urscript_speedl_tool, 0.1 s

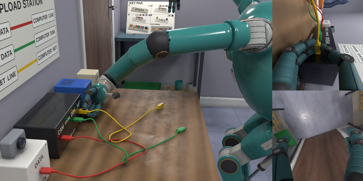R 228 175 1695, 0 100 0, -39 0 -92, 126, tips 0 -75 146, 12 74 147, -12 74 147. L -169 424 858, -26 12 -96, -10 -99 -9, 7, tips 0 12 144, 12 -12 146, -12 -11 146. Base. Camera 474, 0 38 93, 100 -1 0

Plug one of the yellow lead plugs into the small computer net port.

speedl(in_tool([0.000, 0.000, 0.000, 0.00, 0.00, 0.00]), a=5) # right
rq_move(0) # right
set_thumb([0.000, 0.000, 0.000]) # right
set_index([0.000, 0.000, 0.000]) # right
set_middle([0.000, 0.000, 0.000]) # right
speedl(in_tool([0.000, 0.000, 0.000, 0.00, 0.00, 0.00]), a=5) # left
rq_move(255) # left
set_thumb([0.000, 0.100, 0.060]) # left
set_index([0.000, -0.080, 0.041]) # left
set_middle([0.000, -0.080, 0.041]) # left
set_base([0.000, 0.000, 0.00])
